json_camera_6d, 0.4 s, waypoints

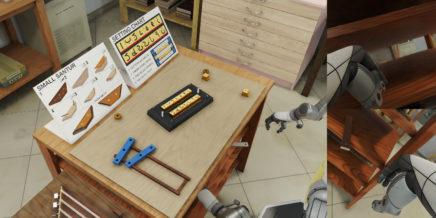R 635 117 1794, -7 69 72, -86 -41 30, 41, tips 14 23 134, 26 79 135, 7 80 135, -11 43 71. L 172 395 1531, -27 2 96, 65 74 17, 0, tips 22 -48 87, 19 -51 134, 7 -47 81, -11 -43 72. Base. Camera 1843, 0 -72 -70
{"right": {"position": [0.635, 0.117, 1.794], "rotation": [-0.502, 0.601, -0.622, -0.862, -0.408, 0.301], "gripper": 0.041, "thumb": [0.014, 0.023, 0.134], "index": [0.026, 0.079, 0.135], "middle": [0.007, 0.080, 0.135], "ring": [-0.011, 0.043, 0.071]}, "left": {"position": [0.172, 0.395, 1.531], "rotation": [0.709, -0.672, 0.213, 0.650, 0.740, 0.174], "gripper": 0.000, "thumb": [0.022, -0.048, 0.087], "index": [0.019, -0.051, 0.134], "middle": [0.007, -0.047, 0.081], "ring": [-0.011, -0.043, 0.072]}, "base": [0.000, 0.000, 0.000]}

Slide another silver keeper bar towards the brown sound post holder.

{"right": {"position": [0.635, 0.117, 1.794], "rotation": [-0.502, 0.601, -0.622, -0.862, -0.409, 0.301], "gripper": 0.041, "thumb": [0.014, 0.023, 0.134], "index": [0.026, 0.079, 0.135], "middle": [0.007, 0.079, 0.135], "ring": [-0.011, 0.043, 0.071]}, "left": {"position": [0.063, 0.386, 1.546], "rotation": [0.655, -0.716, 0.240, 0.685, 0.697, 0.210], "gripper": 0.000, "thumb": [0.022, -0.048, 0.087], "index": [0.019, -0.051, 0.134], "middle": [0.007, -0.047, 0.081], "ring": [-0.011, -0.043, 0.072]}, "base": [0.000, 0.000, 0.000]}
